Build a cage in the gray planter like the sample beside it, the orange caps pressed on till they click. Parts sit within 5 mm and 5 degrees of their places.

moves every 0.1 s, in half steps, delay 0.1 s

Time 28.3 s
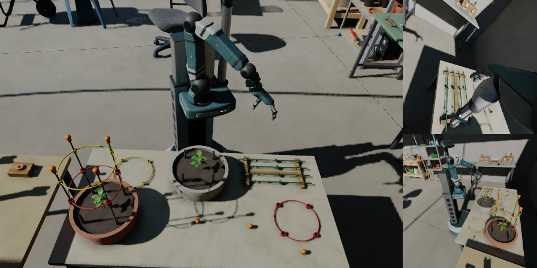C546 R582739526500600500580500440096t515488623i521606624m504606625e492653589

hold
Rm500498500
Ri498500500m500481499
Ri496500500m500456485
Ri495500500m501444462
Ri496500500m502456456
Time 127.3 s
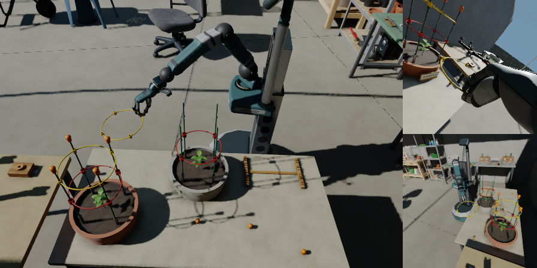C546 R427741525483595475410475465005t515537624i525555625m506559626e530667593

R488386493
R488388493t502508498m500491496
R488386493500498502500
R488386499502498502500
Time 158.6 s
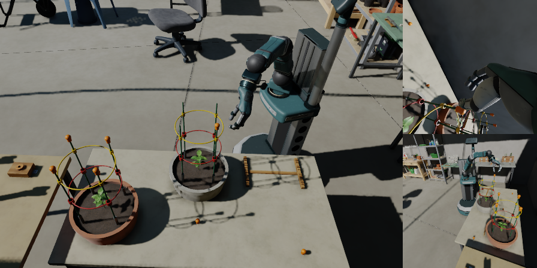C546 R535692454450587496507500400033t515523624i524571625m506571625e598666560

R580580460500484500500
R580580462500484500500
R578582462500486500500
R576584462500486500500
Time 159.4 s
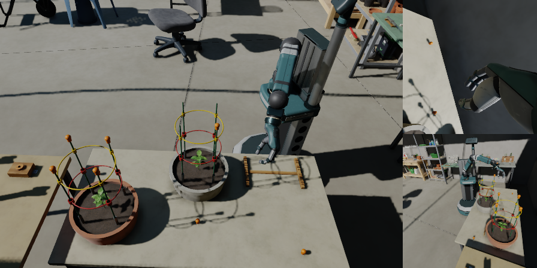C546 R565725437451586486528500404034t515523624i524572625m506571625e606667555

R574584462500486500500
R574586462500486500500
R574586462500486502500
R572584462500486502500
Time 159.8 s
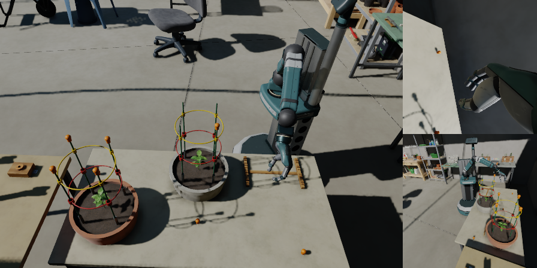C546 R580743429453586481537500407034t515523624i524572625m506571625e609672548

R574584462498488500500
R574584464498488500500
R574584464498488500500
R574584462500488500500
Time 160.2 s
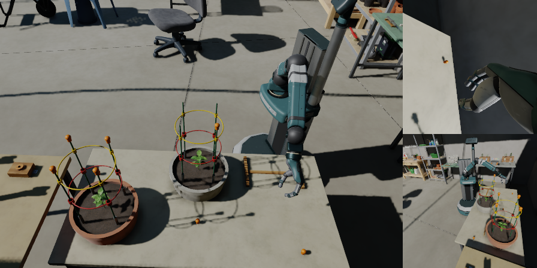C546 R594760421454586476545500411034t515523624i524572625m506571625e613680539

R574582462500488500500
R574584462498488502500
R576582462498488502500
R576582462498488500500
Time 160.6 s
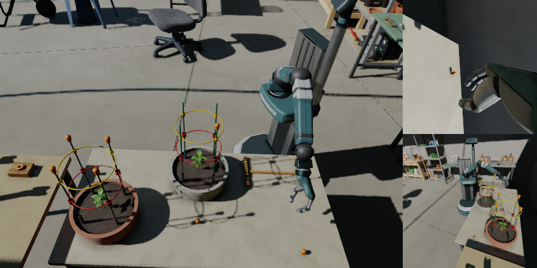C546 R609778413456585472553500415034t515523624i524572625m506571625e618692529

R570574464498490500500
R563564471498490500500
R539538484
R518516495
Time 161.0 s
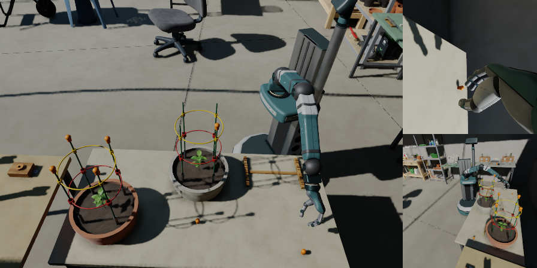C546 R623793405458585469559500419034t515523624i524572625m506571625e623706522

R504500500
hold
hold
B508500505
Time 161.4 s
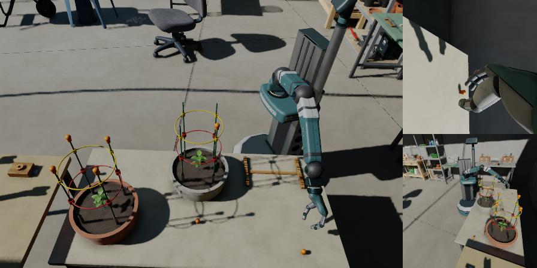C546 R625795405458585468560500420034t515523624i524572625m506571625e624708521

B521500514
B537501528
R500502500 B549502543
B558504550
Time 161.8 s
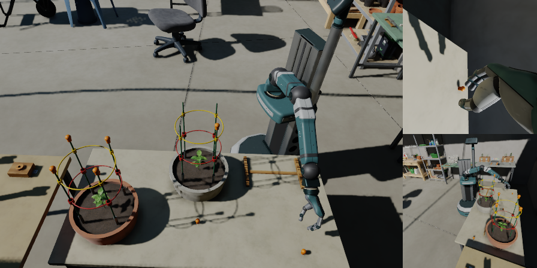C546 R620795402458585467561499421034t515523624i524572625m506571625e618708519

R500500500 B562504552
B563505550
B559504545
B552504539
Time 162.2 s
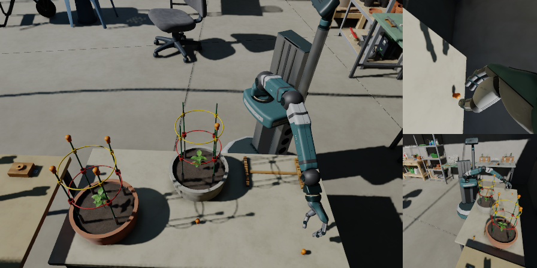C546 R624795394463585462571499429034t515523624i524572625m506571625e606708509

B540503529
B526503519
R498498500 B511502506
hold
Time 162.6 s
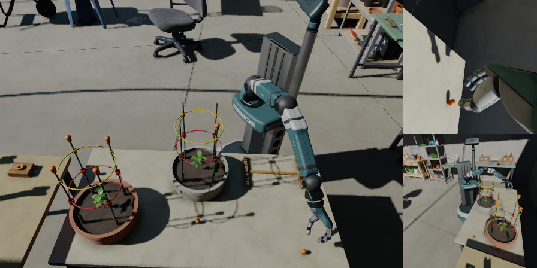C546 R627795388467585459577500436034t515523624i524572625m506571625e599708502

hold
hold
hold
hold
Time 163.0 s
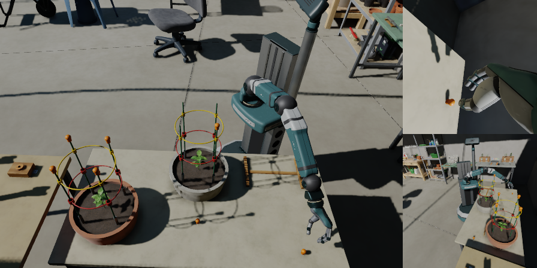C546 R626795388467585459577500436034t515523624i524572625m506571625e598708501

hold
R487516491500502500500 B500500500
R477534481
R473544475500504502500
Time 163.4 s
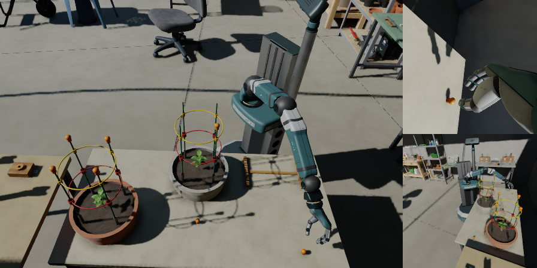C546 R624797387466585459576500435034t515523624i524572625m506571625e598709501

R479540479
R487526489500502500500
R496512496
hold
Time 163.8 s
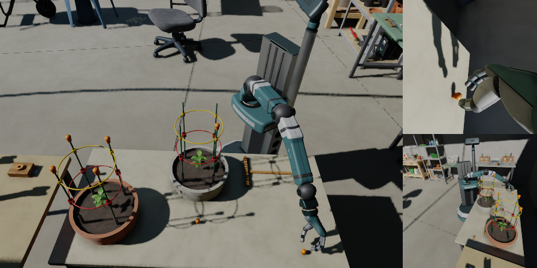C546 R620804383465585460575500434034t515523624i524572625m506571625e596718498

R500500500
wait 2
R493520490
R487538481500502500500
R483546479500504500500
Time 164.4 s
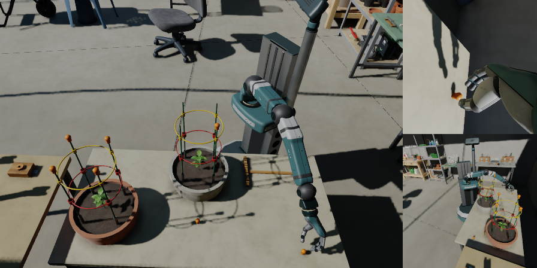C546 R620805383465585460575500434034t515523624i524572625m506571625e596720498

R485536483
R491520490
hold
hold
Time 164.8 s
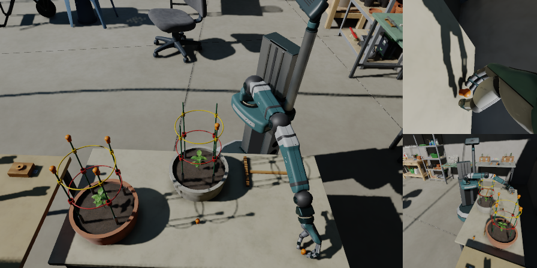C546 R617813379464585461574501433034t515523624i524572625m506571625e595731496

Rt500505500i500495500m500496500
hold
R500500500i500495500m500496500
Rt500504500i500495500m500496500
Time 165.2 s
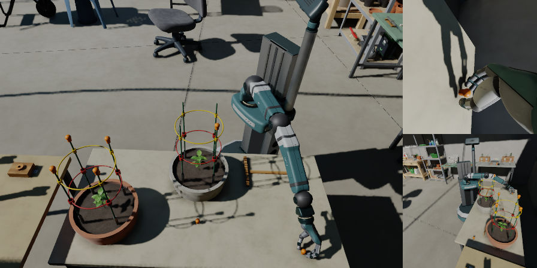C546 R617813379464585461574500433028t515526624i524568625m506568625e595731496

Rt500504500i500495500m500496500
Ri500495500m500496500
Rt500504500i500495500m500496500
Rt500504500i500495500m500496500
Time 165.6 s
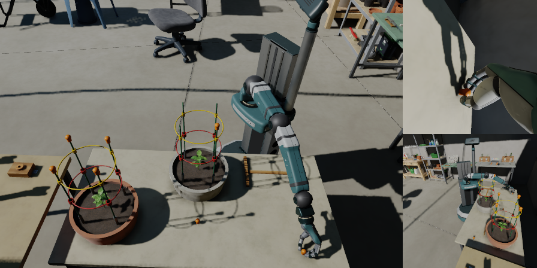C546 R617813379464585461574500433018t515530624i524563625m506564625e595731496

Rt500499500i500499500m500496500
Rm500495500
Rt500505499i499497499m500499499
Rt501513497i499494498m500498498
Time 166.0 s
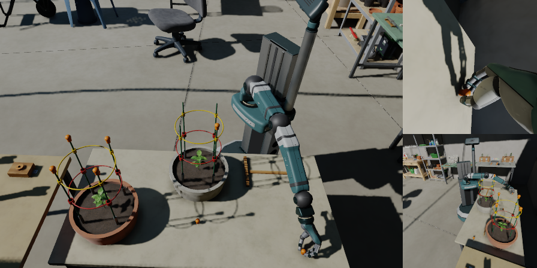C546 R617813379464585461574500433016t515529625i524561626m506560625e595731496

R500496500
R500476500m500497499
R500452500t501511497i499493498m500496499
R500438500
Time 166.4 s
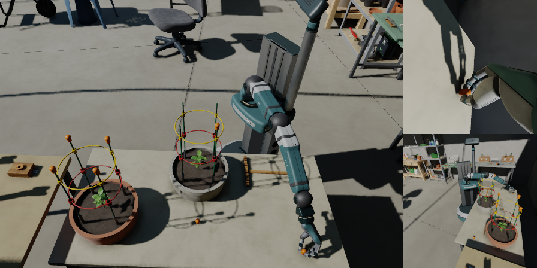C546 R617811379464585461574500433013t515532624i524560625m506561625e595730496

R500444502t502512496i498493498m500495498
R500464502
R500484500
hold
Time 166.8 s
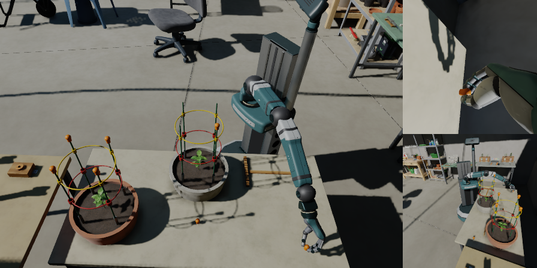C546 R617801379464585461574500433013t515532624i524560626m506561625e595721497

Rt502513496
Ri499492497
Rm500495498
hold
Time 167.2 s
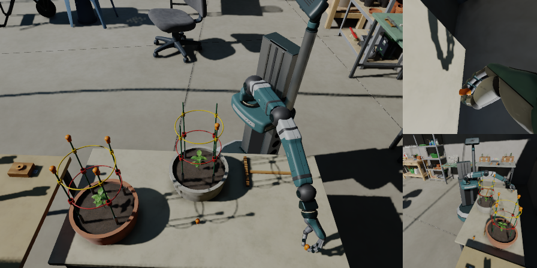C546 R617800379464585461574500433013t515532624i524560626m506560625e595722497

Rt502514496
R496494502m500494498
R484464509500502500500t502515496
R471432518502504500500t502515495i498492497
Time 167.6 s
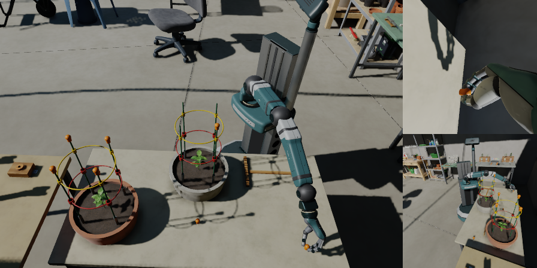C546 R617800379464585461574500433013t515532624i525560625m506560625e595721497

R453414529506508500500m499494497
R436416535508510500500
R424422536508512500500
R418426536508512500500
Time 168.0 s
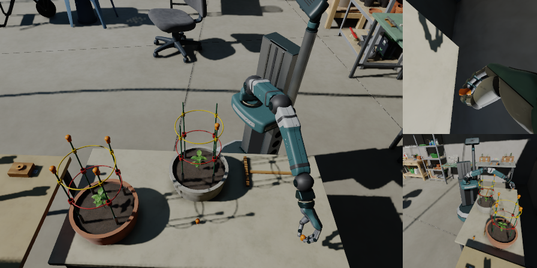C546 R609785384463586465571502429012t515533624i524560625m506560625e591704501

R416430537508514500500
R414432535508514500500
R410432535510516499500
R410434533508516500500
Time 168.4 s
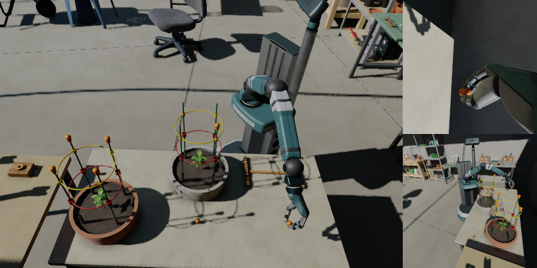C546 R592771392460588472564505423012t515533624i524560625m506560624e584689508

R410434533508516500500
R410436533506516500500
R408434533506516500500
R408436535506516500500
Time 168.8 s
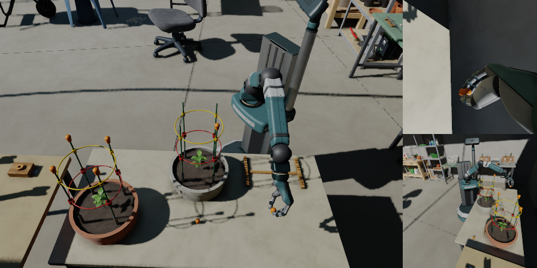C546 R574757400459589481555508417012t515533624i524560625m506560624e577680516

R408436535506516500500
R408436535504516498500
R408436535504518498500
R408436537502516500500
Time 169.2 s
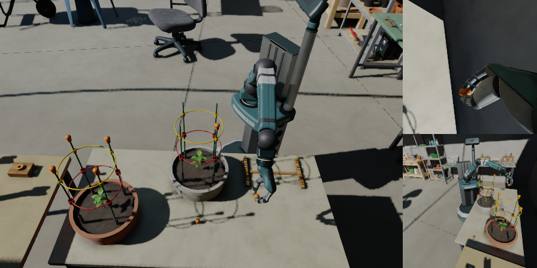C546 R556744407458590489546511412012t515533624i524560625m506560624e571673523

R408438537502516500500
R410438539502516500500
R410436541500516500500
R410436545498516500500
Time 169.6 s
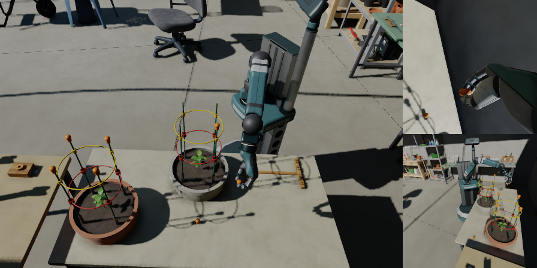C546 R539731415457590495535512407012t515533624i524560625m506560624e566668529

R410438547498516500500
R412438549498516502500
R415440551498516502500
R417440555496516502500
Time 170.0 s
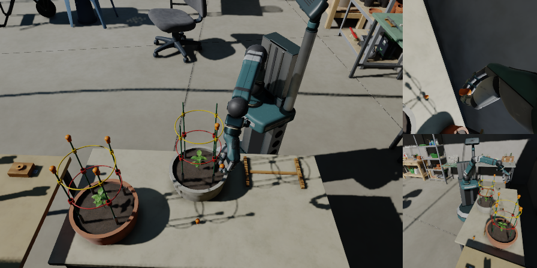C546 R521719424457590499524510404012t515533624i524560625m506560624e562665536

R415440559496516504500
R417442561496514504500
R419444564496514504500
R422446568494516506500
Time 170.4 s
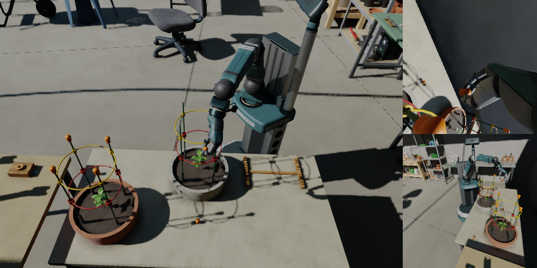C546 R505706436455589501513508401012t515533624i524560625m506560624e560661543

R422448574492516506500
R426452574492516508500
R438468567494512506500
R451482557496510506500
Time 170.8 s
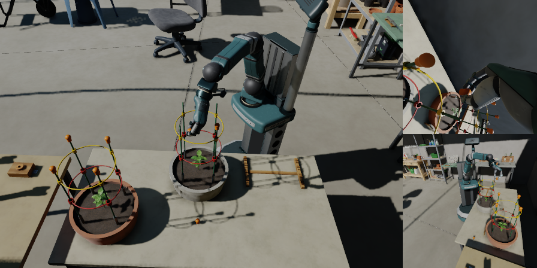C546 R490696450451587502502503400012t515533624i524560625m506560624e559658552

R466492540498506504500
R479496525498504502500
R489500513
R494500506
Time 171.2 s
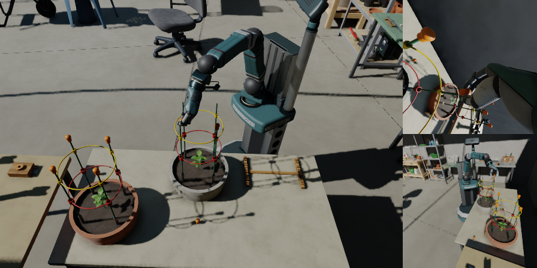C546 R483693459448586503497501400012t515533624i524560625m506560624e560656557

R496500502500500500500
hold
hold
hold
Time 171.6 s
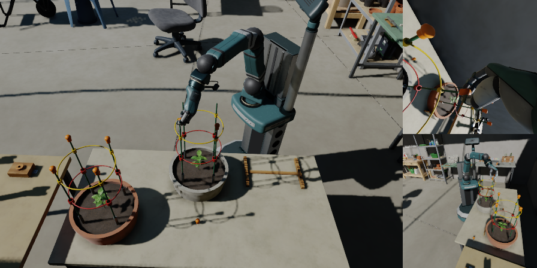C546 R482693460448585503496501400012t515533624i524560625m506560624e560656557

R498506502500498502500
R496514500500496504500
R496516500t503515495i498491497m500495498
R498512500
R500508500500500500500
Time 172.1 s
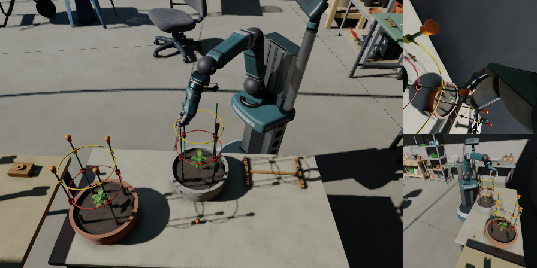C546 R481695460446584502498501400012t515533624i524560625m506560624e560656557

hold
hold
hold
hold
R498506502t502517495i498490497m500494498
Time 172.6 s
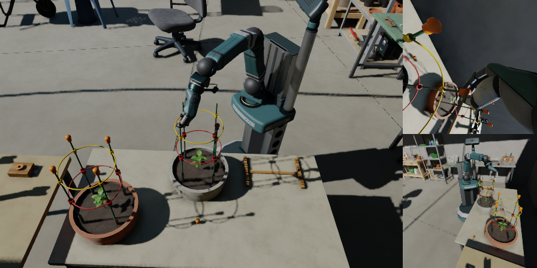C546 R481696459446584502498501400012t516533624i524560625m506560624e560656557

R498512502t502518494i498489497
R500512500
R500510500
hold
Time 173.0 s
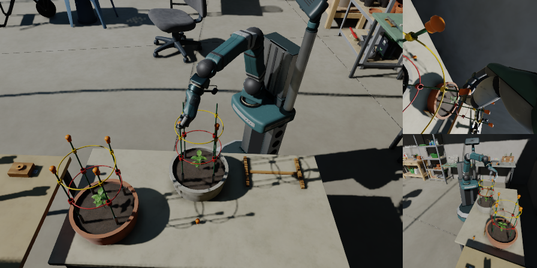C546 R481698460446584502498501400012t515533624i525559626m506560625e561656558

R500506500
hold
R500504500
R498498500
R498490500
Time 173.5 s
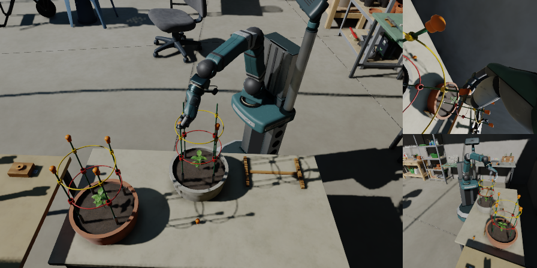C546 R482698460446584502498501400012t515533624i524559626m506560625e561656558

R498488500
R500490502
hold
hold
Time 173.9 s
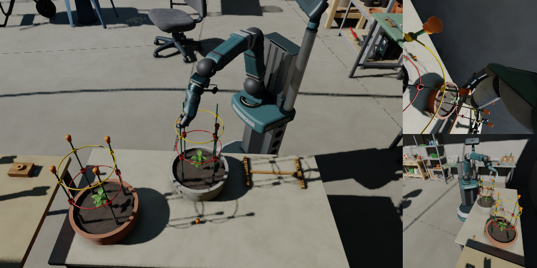C546 R481697459446584503498501400012t515533624i525559626m506560625e560656557

hold
R500502502
R500506502t502513496i498492497m500495498
Rt501504499i499497499m500498499
R498502500t500499500i500501500m500501500
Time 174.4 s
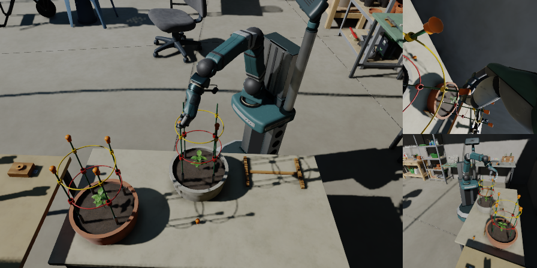C546 R482698460446584502498501400012t516533624i525559626m506560625e561656558

Rt500497500i500503500m500503500
Rt500496500i500505500m500505500
Rt500491500i500511499m500510500
Rt500493500i499510499m500508500
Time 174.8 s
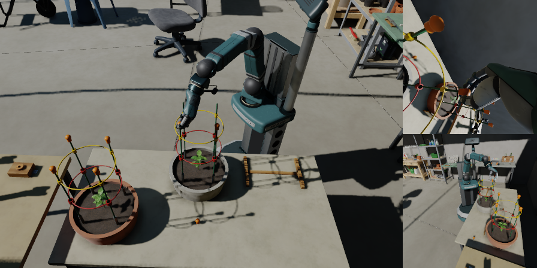C546 R481698459446584503498501400018t516530624i525563626m506563625e560656557

Ri499506500m500505500
Rt500499500i499501500m500501500
hold
hold
hold
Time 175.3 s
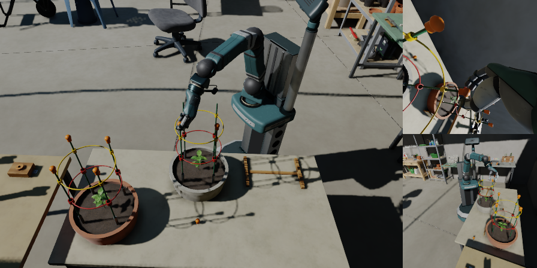C546 R481698460446584503498501400033t515523624i524571625m506571625e560656557

R514478499500498500500
R528456500500496500500
R536442500500494500500
R534444498500494500500t500499500m500501500
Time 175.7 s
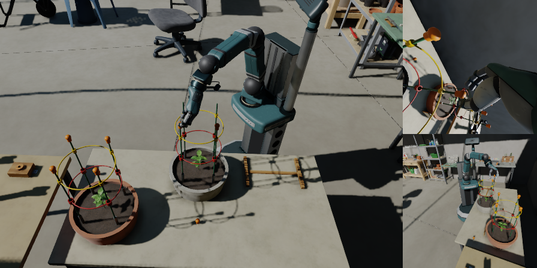C546 R485692460446584502499501400033t515523624i524571625m506571625e562655558

R518450499498498500500
R502458500496504498500
R494476500
hold
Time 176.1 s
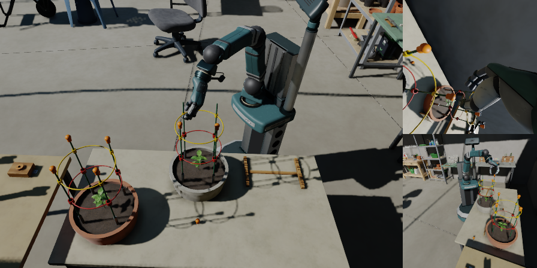C546 R488682459447585500500500400034t515522624i524571625m506572625e563655559

hold
hold
B500500498
B500500491
B500500481
